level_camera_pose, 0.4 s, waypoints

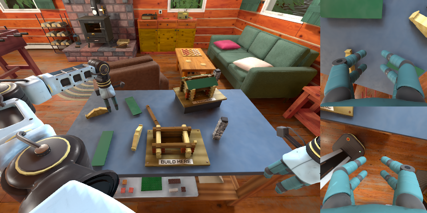R 331 382 124, 0 100 0, 98 0 20, 31, tips 19 -24 131, 19 24 131, -19 24 131, -19 -24 131. L -259 464 515, 1 100 -1, 47 -1 -88, 31, tips 18 24 131, 19 -23 131, -19 -24 131, -19 24 131. Base. Head 40 42. Camera 573, 0 67 74, 100 0 0
R583595281500600500598500520031t500500500i500500500m500500500r500500500 L435616379501600499547499412031t500500500i500500500m500500500r500500500 B500500500 E500500

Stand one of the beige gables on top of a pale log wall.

L413622394500600500547500412032r500501500 E499500
